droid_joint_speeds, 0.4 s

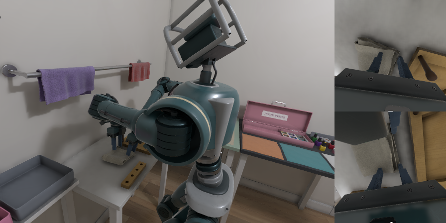R joints 88 30 -119 121 -122 60 -78, 366 -73 39, 21 12 -97, 0 -99 -13, 42. L joints 87 -13 -119 55 -72 74 65, 460 -74 40, -11 11 -99, 1 -99 -11, 42. Torso joints 393. Base. Camera -58 582 586, 32 -88 -36, -92 -38 10

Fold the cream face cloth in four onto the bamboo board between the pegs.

[0.06, -0.02, 0.03, 0.03, 0.08, 0.06, -0.01, 0.50, 0.06, 0.06, 0.04, 0.10, 0.02, 0.00, 0.02, 0.62, 0.000, 0.000, 0.000, 0.000]
